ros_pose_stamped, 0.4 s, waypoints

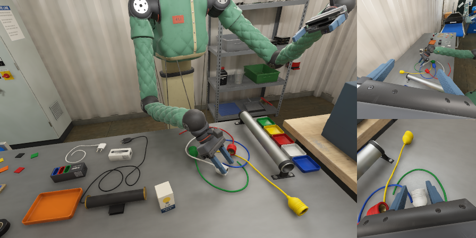R 877 -106 54, 58 38 -72, 55 -83 0, 48. L 737 292 447, 32 -89 -33, -91 -19 -38, 110. Camera 1271 -372 571, -81 20 -54, 29 95 -8
right_pose: {position: {x: 0.8773, y: -0.1056, z: 0.0540}, orientation: {x: -0.888, y: -0.267, z: -0.357, w: 0.109}}
right_gripper: {position: 0.0478}
left_pose: {position: {x: 0.7370, y: 0.2923, z: 0.4473}, orientation: {x: 0.557, y: -0.594, z: 0.533, w: 0.230}}
left_gripper: {position: 0.1100}

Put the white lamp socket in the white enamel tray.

right_pose: {position: {x: 0.8806, y: -0.1046, z: 0.0282}, orientation: {x: -0.888, y: -0.267, z: -0.358, w: 0.108}}
left_pose: {position: {x: 0.7362, y: 0.2921, z: 0.4478}, orientation: {x: 0.557, y: -0.594, z: 0.533, w: 0.230}}
